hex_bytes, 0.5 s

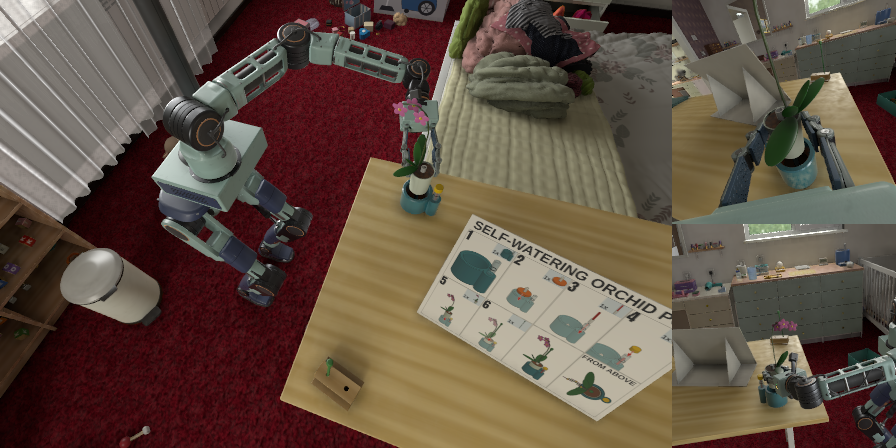R 191 711 566, -1 28 -96, -100 0 1, 58. Base. Camera 852, -4 87 49, 100 5 0

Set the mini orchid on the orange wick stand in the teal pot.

78D7FA81B7E57FE80898B800800800
